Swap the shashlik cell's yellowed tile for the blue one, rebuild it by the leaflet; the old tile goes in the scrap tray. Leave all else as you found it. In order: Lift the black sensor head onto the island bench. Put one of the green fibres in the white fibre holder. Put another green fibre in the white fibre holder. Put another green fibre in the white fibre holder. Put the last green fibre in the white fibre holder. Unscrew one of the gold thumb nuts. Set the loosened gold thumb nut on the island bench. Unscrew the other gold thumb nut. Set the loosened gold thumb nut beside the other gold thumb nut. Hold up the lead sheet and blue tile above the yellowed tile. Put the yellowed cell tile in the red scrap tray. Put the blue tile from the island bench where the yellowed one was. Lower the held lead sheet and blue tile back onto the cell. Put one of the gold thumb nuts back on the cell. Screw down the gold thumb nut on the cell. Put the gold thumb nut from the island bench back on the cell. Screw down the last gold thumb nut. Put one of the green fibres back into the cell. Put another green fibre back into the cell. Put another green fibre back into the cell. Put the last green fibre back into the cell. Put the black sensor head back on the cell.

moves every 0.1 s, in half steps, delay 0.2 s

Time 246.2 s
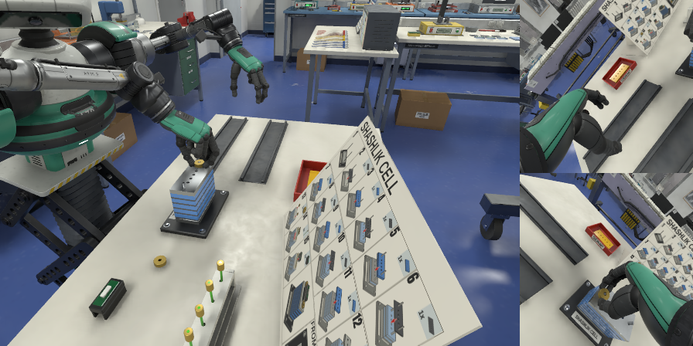C534 R463596408500600502598500482016t514532624i524562625m506564625r490541557l478541551e404524339 L489582477499600501417499556077t515499624i524407625m507407626r490460566l478461559e420554556

R500500500498610501500
R498500501498610501500e545498585
R498500501499608503500
R498500501499608503500e534514571
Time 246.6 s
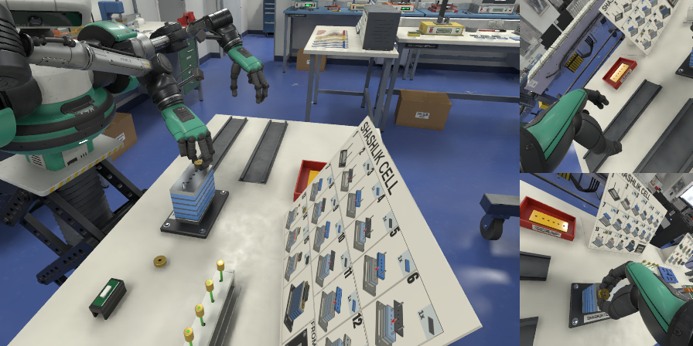C534 R463597408501600502557501418016t514531624i524562625m506564625r490542556l478542551e414522357 L489582477500600501417499556077t515499624i524407625m507407626r490460566l478461559e420554556

R498500501499602503500e525514555
R498498501500586500500t503510497r500501500e523528533
R498498501500572500500
R497500499501560502500e502488534
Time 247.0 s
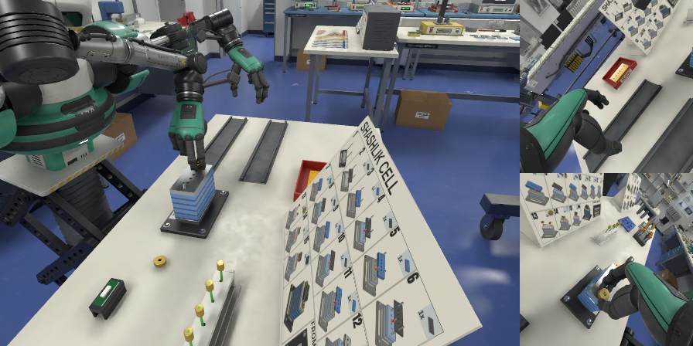C534 R463597408500600501486501401016t515531624i524562625m506564625r490542556l478542551e420526368 L490582477499600501417499556077t515499624i524407625m507407626r490460566l478461559e420554556

R498500501500538500500t502507498i499494498m500498499e491462539
R498498501
hold
Rt501508498i498493498
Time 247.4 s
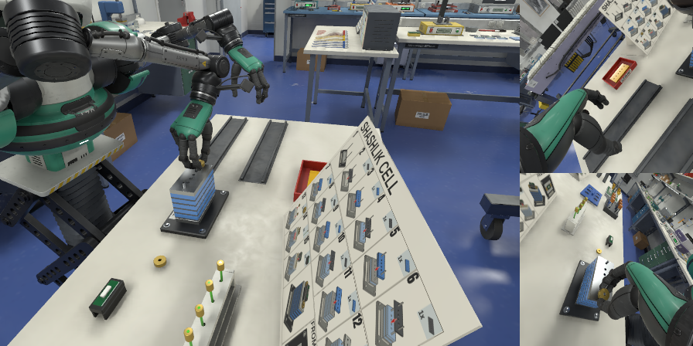C534 R463597408501600501452501412017t516531624i524562625m507564625r490543556l478542551e420523373 L490582477499600501417499556077t515499624i524407625m507407626r490460566l478461559e420554556

Rt501506499i498494499
R499498498500496500500t500502500i500498500m500499500
R499498498500492500500t500499500i500501500m500501500e501506490
R499498498500482500500i500502500m500502500e503514482
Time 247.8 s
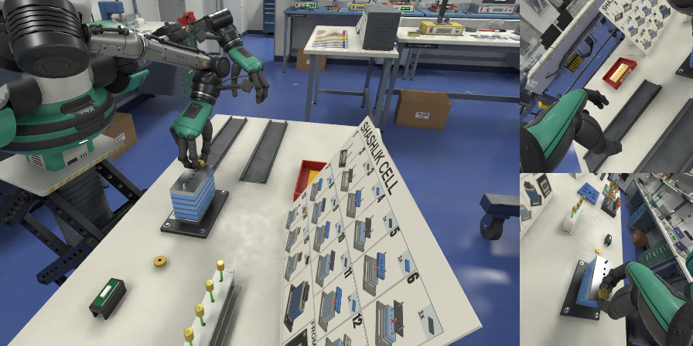C534 R463597408501600501452501412017t516531624i524562626m506564625r490543556l478542551e420523373 L490582477499600501417499556077t515499624i524407625m507407626r490460566l478461559e420554556

R499500498501470502500t500499500i500503500m500503500e502518473
R500500500500440500500t500498500i500503500m500503500
R498498501500410500500t500497500i500503500
R496498500500394500500e473470460
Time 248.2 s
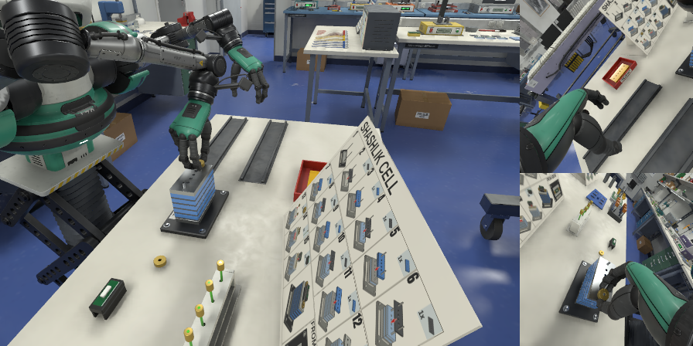C534 R463597408500600501468501405022t516529624i524565626m506566625r490543556l478542551e420525369 L490582477499600501417499556077t515499624i524407625m507407626r490460566l478461559e420554556

R497498499500392500500i500503500m500501500r500499502l500499501
R499500498500392500500r500498504l500500503
R499500498502392499500t499499500r500499503l500499503
R499500498502392499500i499500500r500499506l501497504
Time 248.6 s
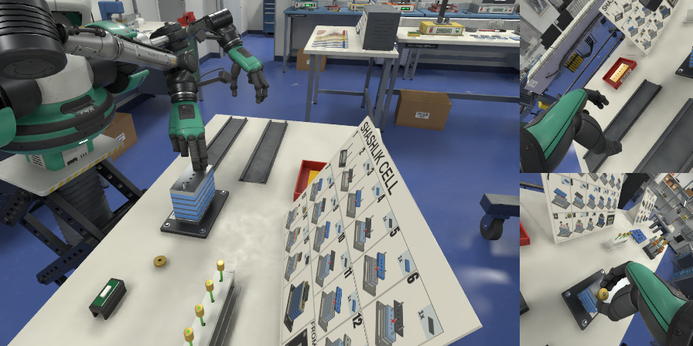C534 R463596408500600501541501409027t516526624i524568626m506568625r490542557l478541552e414520358 L489582477499600501417499556077t515499624i524407625m507407626r490460566l478461559e420554556

R497498499500392500500l501498505
R499498498500392500500r500499505e439516413
R499500498502392499500r500500502
R499500498502394499500r500500502l500500502
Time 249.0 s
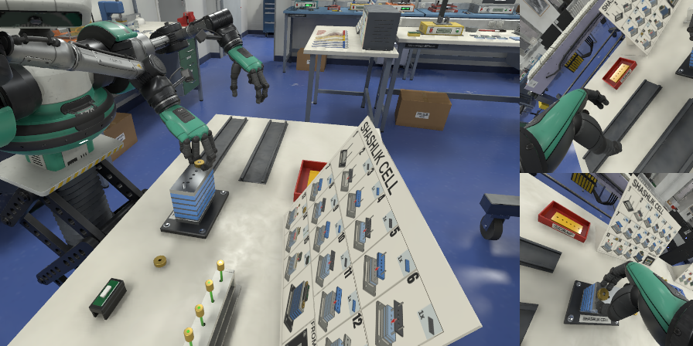C534 R462596408500600500593500464028t515525624i524569626m506568625r490541564l479539557e403522340 L489582477499600501417499556077t515499624i524407625m507407626r490460566l478461559e420554556

R501500497503400501500e452538441
R502498496503408501500
R503498498503414501500
R502500499503418501500e492536479
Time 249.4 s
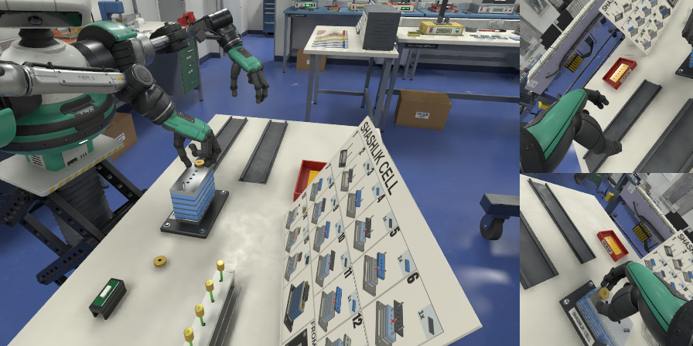C534 R462596407500600500593500537028t515525624i523569626m506568625r490540566l478539560e393529328 L489582477499600501417499556077t515499624i524407625m507407626r490460566l478461559e420554556

R503500498503420501500
R503500498503422501500
R502502499501416502500e532554506
R502500499501404502500
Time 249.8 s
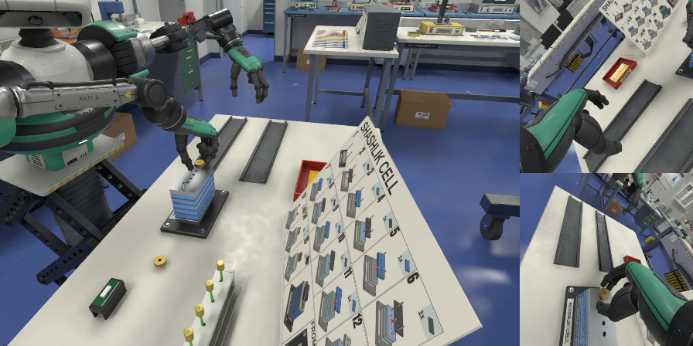C534 R463596407501600500556499583028t515525624i523569626m506568625r490540566l478539560e394538325 L489582477500600501417499556077t515499624i524407625m507407626r490460566l478461559e420554556

R503498501501394502500
R501500502501390502500e569536554
R501500502500390500500
R501500502500390500500e569508577
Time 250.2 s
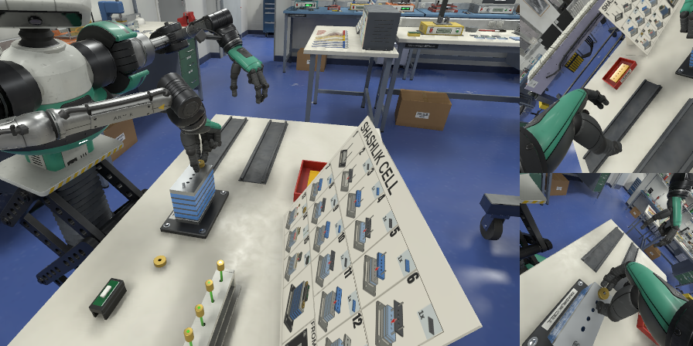C534 R463596406501600501491499600028t515525624i523569626m506568625r490540566l478539560e406548332 L489582477500600501417499556077t515499624i524407625m507407626r490460566l478461559e420554556

R501500502498390501500
R501500502497390502500
R499500503497410502500e541498574
R498500501498452501500
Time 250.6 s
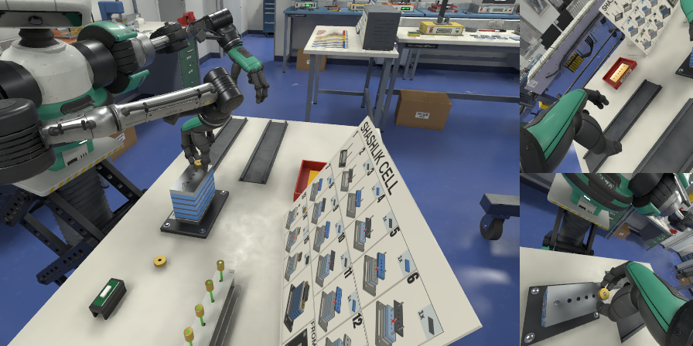C534 R463596407501600502423500564028t515525624i523569626m506568625r490540566l478539560e419550348 L489582477500600501417499556077t515499624i524407625m507407626r490460566l478461559e420554556

R499498498
R499500498497498499500
hold
hold
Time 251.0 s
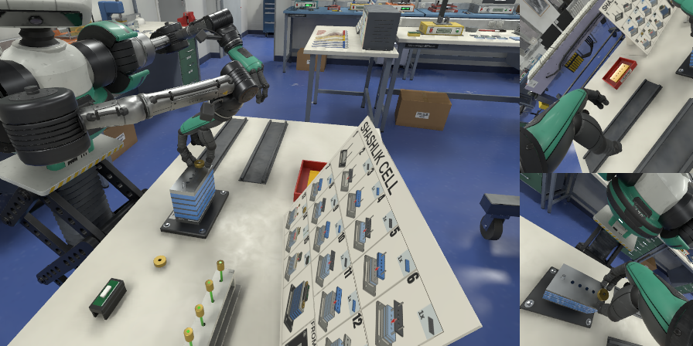C534 R463596407500600502407500537028t515525624i523569626m506568625r490540566l478539560e421549353 L489582477500600501417499556077t515499624i524407625m507407626r490460566l478461559e420554556

R500500500
Rt500502500i500497500m500498500
R499500498500502500500t500505500i500494500m500496500
R500500500500504500500i500494500m500496500
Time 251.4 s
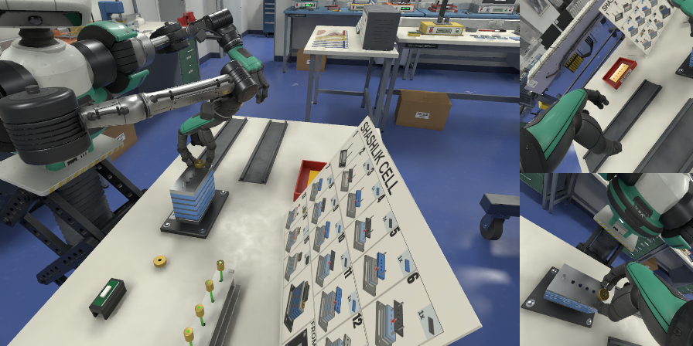C534 R463597407501600501407500537028t515525624i523569626m506568625r490540566l478539560e421549353 L490582477499600501417499556077t515499624i524407625m507407626r490460566l478461559e420554556

R500500500500506500500t500504500i500494500m500496500
R500498500500506500500t500504500i500494500m500498500
R500498500500506500500t500503499i500497499
R500500500500508500500t501510497i499495498m500495498r500500498l501500498
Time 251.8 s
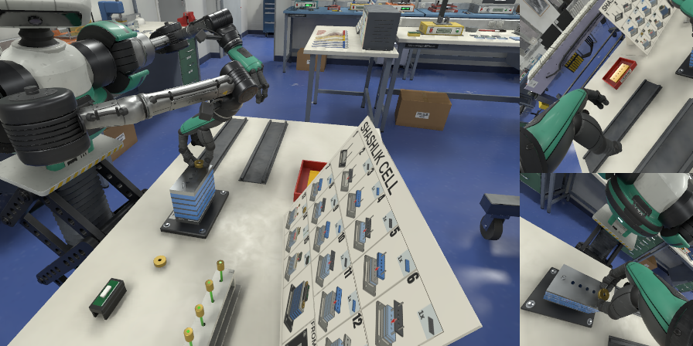C534 R463597407500600501408500539019t515530624i524563626m507565625r490540566l478539560e421549352 L489582477499600501417499556077t515499624i524407625m507407626r490460566l478461559e420554556

R500500500500518500500t502516494i498492496m499492496r500500497
R500500500500530500500t502517494i498491496m499492496l501501497
R500498500502558499500t502517495i498490497m499491497r500500497e473498453
R499498498502586499500r500500497l501500497
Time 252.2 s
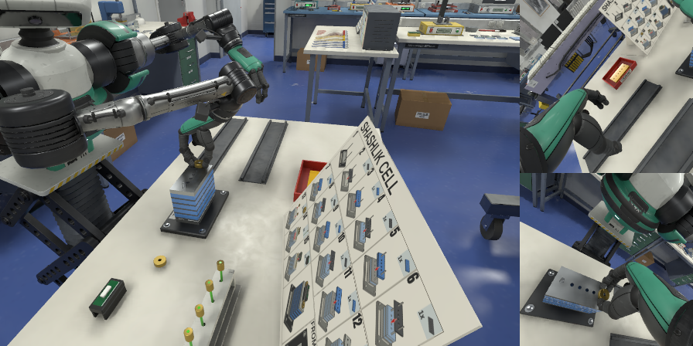C534 R463597407500600500412500548016t515531624i524562625m506564625r490540564l479539558e419550350 L490582477499600501417499556077t515499624i524407625m507407626r490460566l478461559e420554556

R499498498500602500500l500500498e442492421
R499498498500604500500r500500497l500500498
R500500500502604499500l500500498e431482430
R500500500502604499500
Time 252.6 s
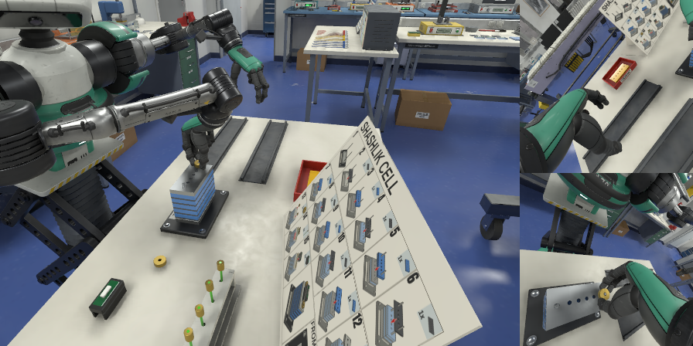C534 R463596407500600500456500590015t515532624i524562626m505564625r490540561l479540555e409548335 L489582477500600501417499556077t515499624i524407625m507407626r490460566l478461559e420554556

R500500500502604499500r500501497l500501498e437460454
R502500499502604499500
R500498500502596499500e453424489
R500498500500586500500r500501499l500501499
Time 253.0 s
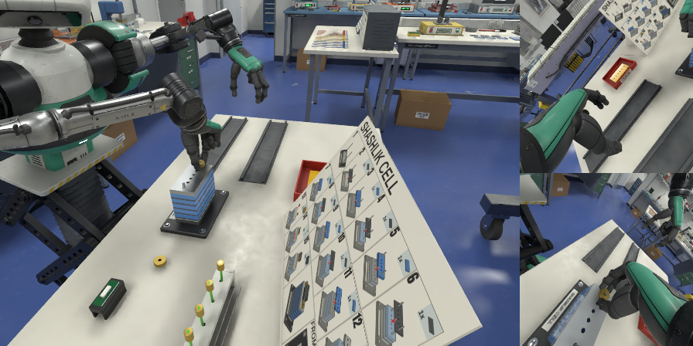C534 R463596407500600500528500596015t514532624i524561626m505563625r490541558l479540553e396541326 L489582477499600501417499556077t515499624i524407625m507407626r490460566l478461559e420554556

R502500499500582500500
R500500500500580500500e492440521
R500500500500578500500t504517495r499501499e510474520
R500500500500584500500
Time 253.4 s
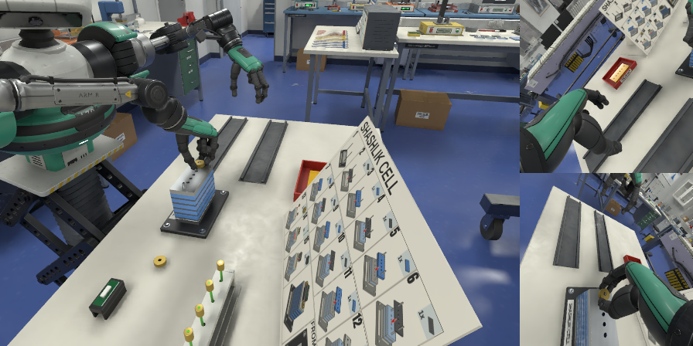C534 R463596407500600501578499562015t514532624i524561626m505563625r490542557l478541551e392526328 L489582477499600501417499556077t515499624i524407625m507407626r490460566l478461559e420554556

R500500500500596500500
R501500502498602501500
R501500502498606501500
R500500500499606498500e559476584
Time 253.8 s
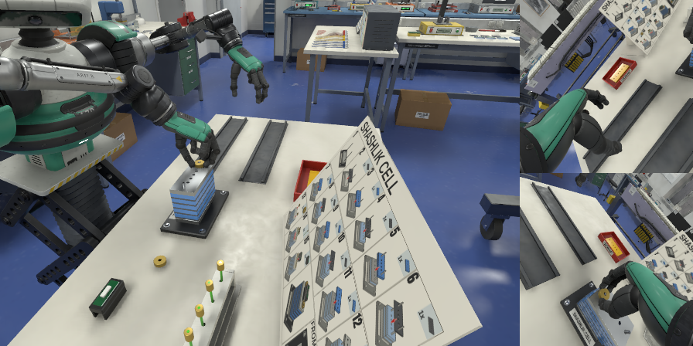C534 R463596408500600501600500505015t513532624i524561626m506564625r489542556l478542551e399521336 L489582477499600501417499556077t515499624i524407625m507407626r490460566l478461559e420554556

R499502498499604498500t507516494i498490496m500491496
R497500499498578501500e539490567
R497500499498540501500
Rt509516495m500490496
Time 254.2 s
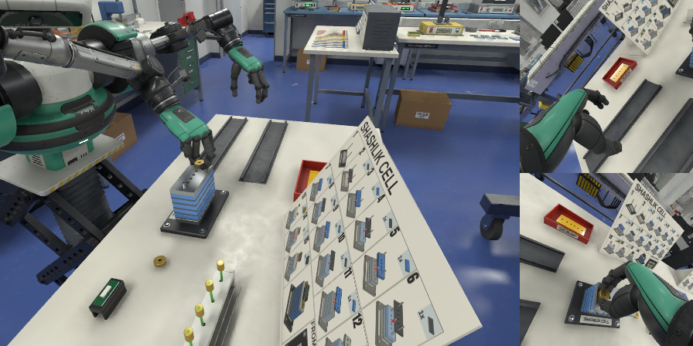C534 R463597408501600501578500437015t512532624i524561625m506564625r489542556l478542551e410518352 L490582477499600501417499556077t515499624i524407625m507407626r490460566l478461559e420554556

hold
hold
R498500497501522502500
R500498496501556502500
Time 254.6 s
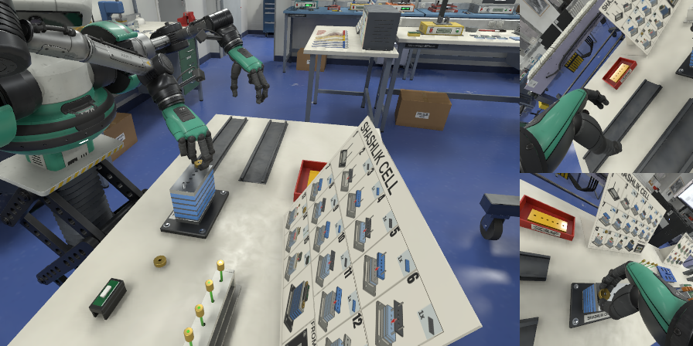C534 R463597408501600501571500430015t512532623i525561625m506564625r489542556l478542551e410518354 L490582477499600501417499556077t515499624i524407625m507407626r490460566l478461559e420554556

R498498497500558500500
R498498497500532500500t510517495i497490497
hold
hold
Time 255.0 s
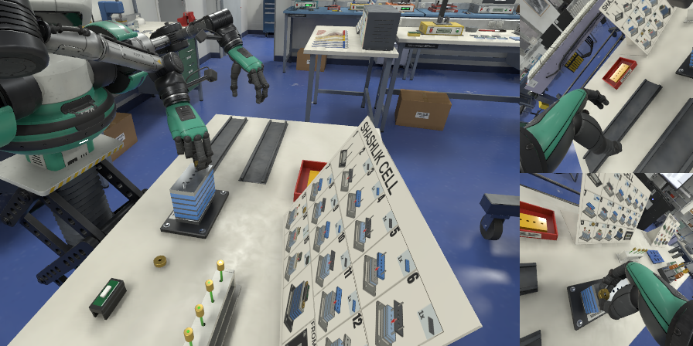C534 R463597408501600501547500412015t512532624i525561625m506564625r489542556l478542551e414520359 L490582477499600501417499556077t515499624i524407625m507407626r490460566l478461559e420554556

R496498498500506500500
R498500497500534500500e511504521
R498500497501562502500
R498498497501550502500
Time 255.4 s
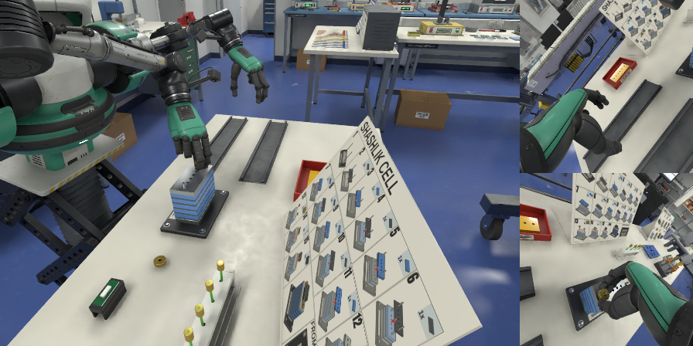C534 R463597408501600501543500410015t514531624i524561626m506563625r489542556l478542551e415520361 L490582477499600501417499556077t515499624i524407625m507407626r490460566l478461559e420554556

R500498500500522500500t510519494i497488496m500494498
hold
hold
hold
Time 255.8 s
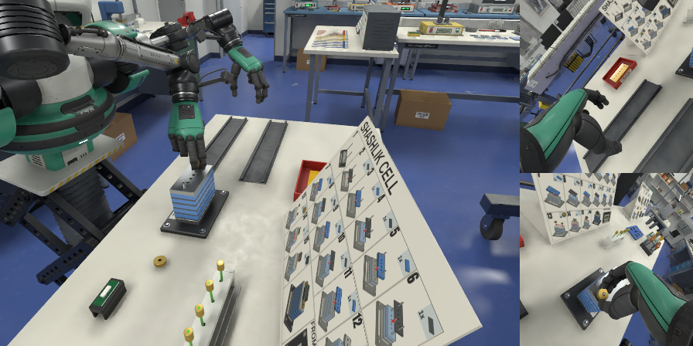C534 R462597408500600501516501401016t513531624i524562626m506562624r489542556l478542551e417521364 L489582477499600501417499556077t515499624i524407625m507407626r490460566l478461559e420554556

R502500499t512519494
hold
R504500500
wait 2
Rt509514496i499491497m500496498
Rt503505499i500497499m500498499
Rt500499500i500501500m500501500
Rt501499500i499502500m500501500
Rt502498500i499502500m500502500
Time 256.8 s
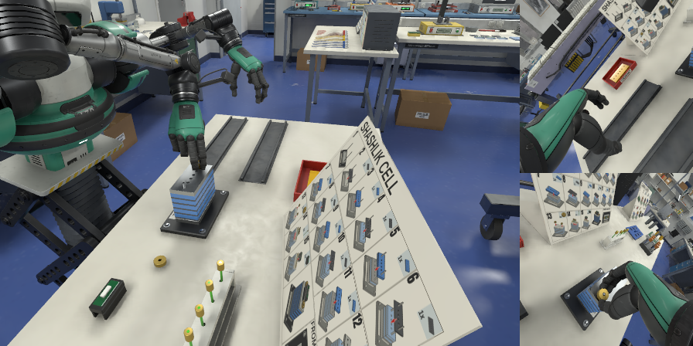C534 R463597408500600501516501401018t511530624i524562626m506562625r489542556l478542551e417522364 L489582477500600501417499556077t515499624i524407625m507407626r490460566l478461559e420554556

Rt502498500i500503500m500503500
Rt501495500i500507500m500506500r500499501l500499501
Rt502490500i500511500m500511501r501497503l500499504
Rt502488500i500513500m500513501r500498506l500499503
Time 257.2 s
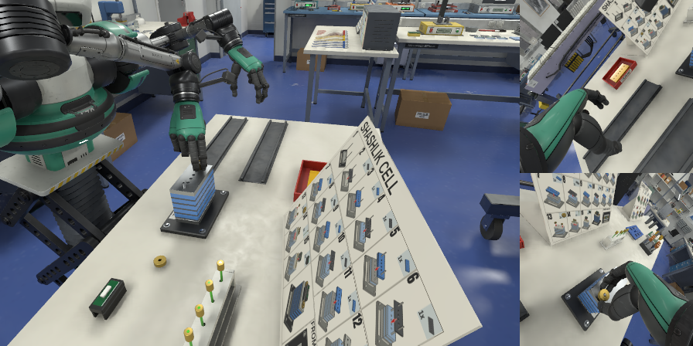C534 R463597408500600501516501401025t513526624i523566626m506566625r489542556l478541551e417522364 L490582477499600501417499556077t515499624i524407625m507407626r490460566l478461559e420554556

Ri501509500l501498504
Rm500505500r500500503l501498503
Rr500500502l501499503
Rr500500502
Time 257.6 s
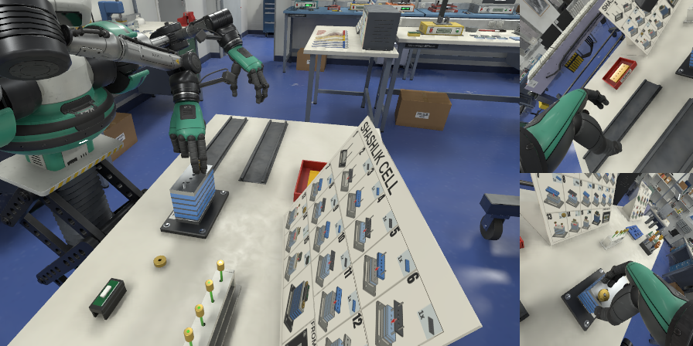C534 R463597408500600501516501401049t515515624i524579626m506579626r490540562l478539556e417522364 L489582477499600501417499556077t515499624i524407625m507407626r490460566l478461559e420554556

Rr500500502l501500502
R499498498r500500502l500500502
R499490498r500500502
R499480498
R498474492500494500500
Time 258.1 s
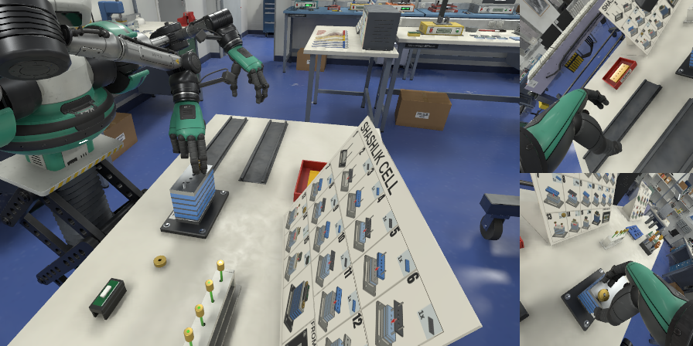C534 R463596408500600501516501401050t515514624i524579626m506579626r490540565l478539559e417521364 L489582477499600501417499556077t515499624i524407625m507407626r490460566l478461559e420554556

R494472483500488500500
R487480459500478500500e467478454
R481492439500468500500e454478432
R479498428500462500500
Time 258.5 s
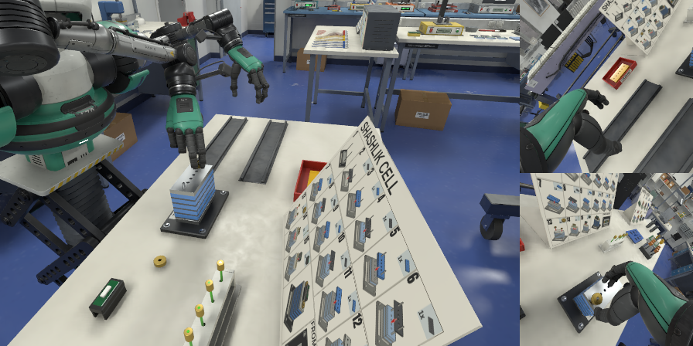C534 R462591404501600501524501403050t515514624i524579626m506579626r490540566l478539560e413518359 L490582477499600501417499556077t515499624i524407625m507407626r490460566l478461559e420554556

R478498426500460500500
R477500428500460500500
R478500429500462500500
R478500429500462500500
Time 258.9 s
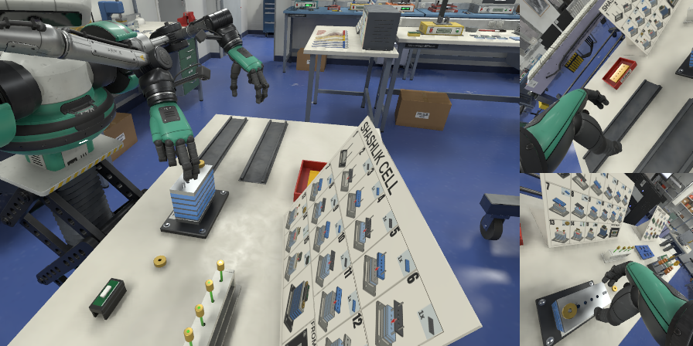C534 R458591388501600501551500414050t515514624i524579626m506579626r490540566l478539560e401517341 L489582477499600501417499556077t515499624i524407625m507407626r490460566l478461559e420554556

R480502430500462500500e414518429
R480510433498462501500
R480518437498460501500
R482528443500460500500
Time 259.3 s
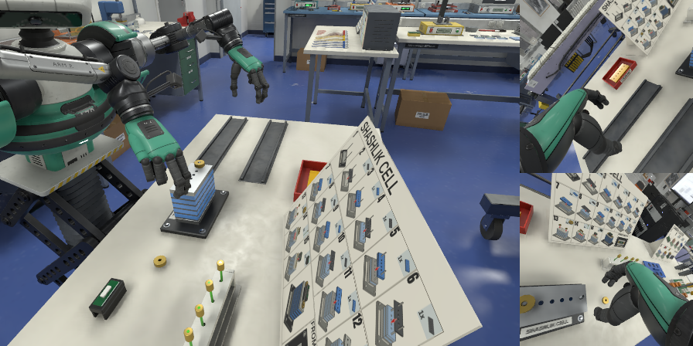C534 R454592374501600501572500431050t515514624i524579626m506579626r490540566l478539560e383521326 L489582477499600501417499556077t515499624i524407625m507407626r490460566l478461559e420554556

R484538447500462500500
R485546453500462500500e425566459
R488550458500464500500e432572466
R489552462500468500500e440570476
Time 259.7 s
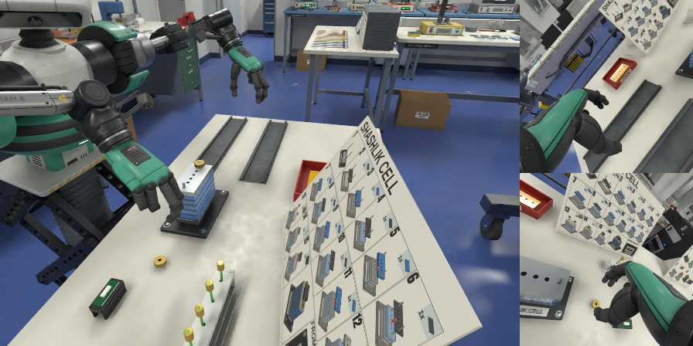C534 R450599362500600500589500454050t515514624i524579626m506579626r490540566l478539560e367533315 L489582477499600501417499556077t515499624i524407625m507407626r490460566l478461559e420554556

R490550469500474500500e450558484
R493548481499484498500
R498546492499492498500
R499534498
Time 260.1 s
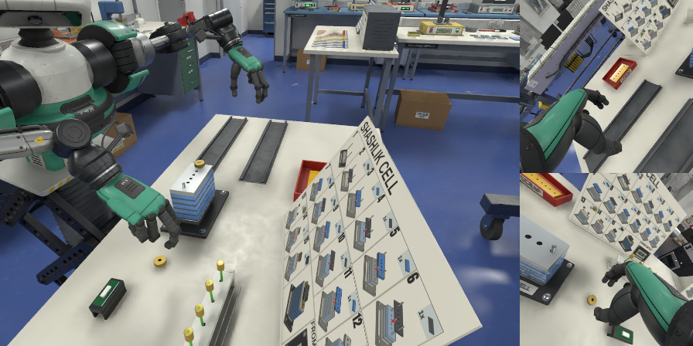C534 R448610355500600500596500471050t515514624i524579626m506579626r490540566l478539560e357545312 L489582477499600501417499556077t515499624i524407625m507407626r490460566l478461559e420554556

R500522500500494500500e494520499
R500512500500464500500e472522496
R499506498501428502500e456516497
R499498498502414499500
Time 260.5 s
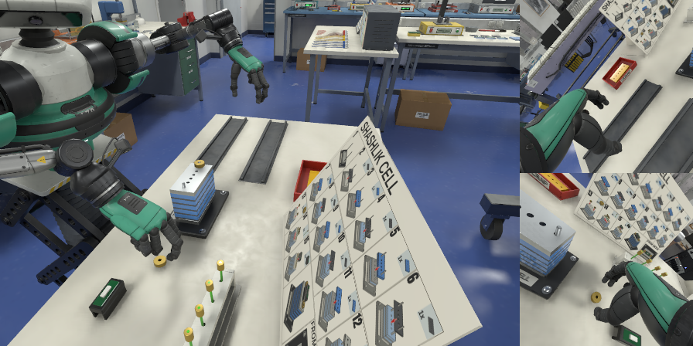C534 R448616355500600499599500490050t515514624i524579626m506579626r490540566l478539560e355549311 L490582477499600501417499556077t515499624i524407625m507407626r490460566l478461559e420554556

R502496499502416499500
R503496501502420499500
R503498501502420499500
R502498499502416499500e528512499
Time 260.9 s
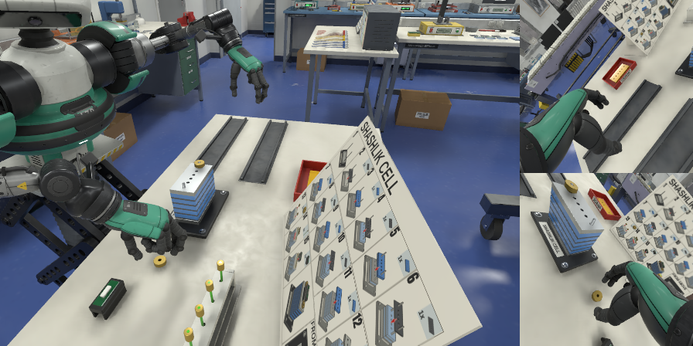C534 R448616355500600499591500541050t515514624i524579626m506579626r490540566l478539560e351550311 L489582477500600501417499556077t515499624i524407625m507407626r490460566l478461559e420554556

R500498500502410499500
R500498500502404499500
R501498502500400500500
R501498502501406502500
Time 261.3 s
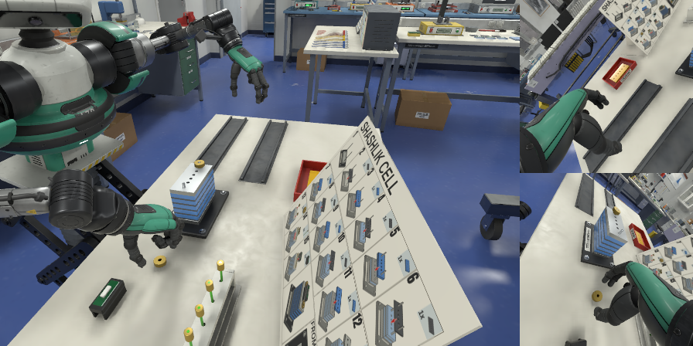C534 R448616355501600500550500587050t515514624i524579626m506579626r490540566l478539560e360551311 L489582477500600501417499556077t515499624i524407625m507407626r490460566l478461559e420554556

R501498502501440502500
R501498502500476500500
hold
R497500499
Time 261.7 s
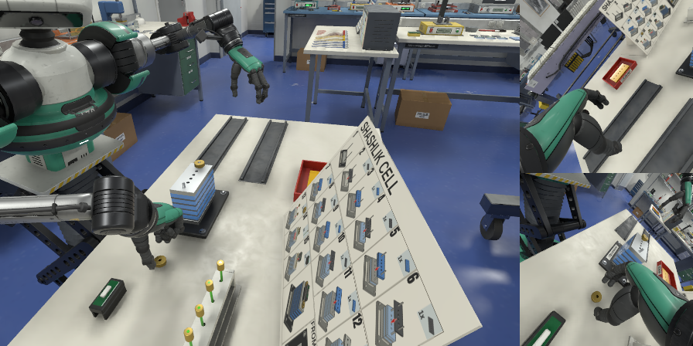C534 R449615355501600500507499600050t515514624i524579626m506579626r490540566l478539560e370552313 L490582477499600501417499556077t515499624i524407625m507407626r490460566l478461559e420554556

hold
hold
hold
hold
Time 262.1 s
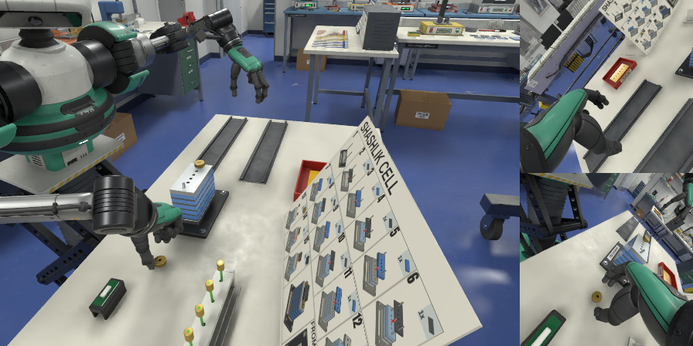C534 R448615355501600500507500600050t515514624i524579626m506579626r490540566l478539560e370552313 L489582477499600501417499556077t515499624i524407625m507407626r490460566l478461559e420554556

hold
R497498499
hold
R498498501
hold
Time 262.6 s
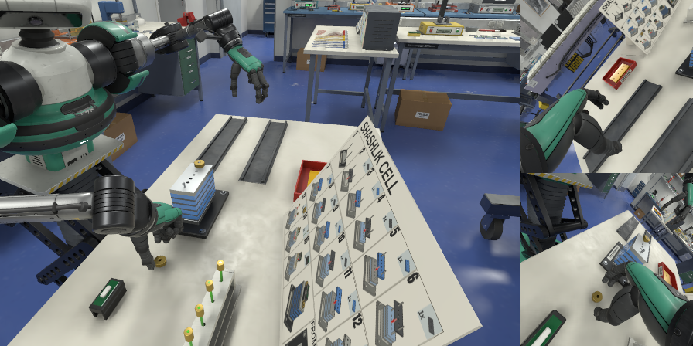C534 R448615355501600500507500600050t515514624i524579626m506579626r490540566l478539560e370552312 L489582477499600501417499556077t515499624i524407625m507407626r490460566l478461559e420554556

hold
R500518500t500503500i500497500m500497500
R500534500t500505500i500494500m500495500e506502501
R500536500t500505500m500495500
R500524500t500505500i500494500m500495500
